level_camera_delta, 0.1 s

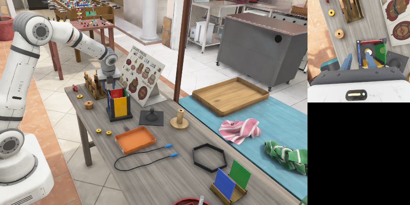R -228 615 1082, -12 94 32, 94 0 35, 42. Camera 810, 2 55 84, 100 -4 0

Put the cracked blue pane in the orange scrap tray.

R500520500500500500478
